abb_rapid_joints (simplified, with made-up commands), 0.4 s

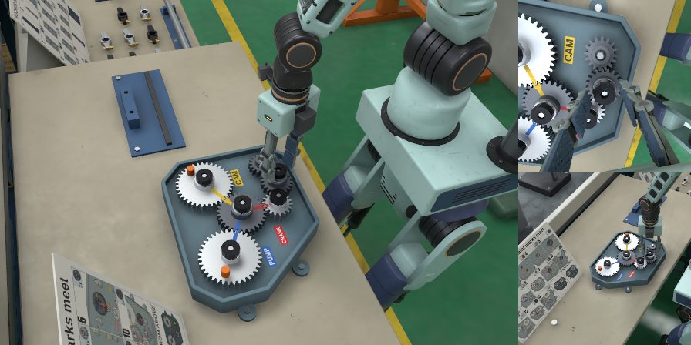R joints -12 9 -20 145 6 26 -127, 299 -32 101, 0 0 -100, -91 -41 1, 46. Torso joints 405. Base. Camera 605 551 828, -27 -60 -75, -94 34 7
MoveAbsJ [-12.3,9.0,-19.6,145.4,6.3,26.4,-127.2], v10, fine, tool0;
g_MoveTo 46.2;
Set_torso [404.9];
Set_base [0.0,0.0,0.0];

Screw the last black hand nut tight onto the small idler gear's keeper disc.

g_MoveTo 18.2;
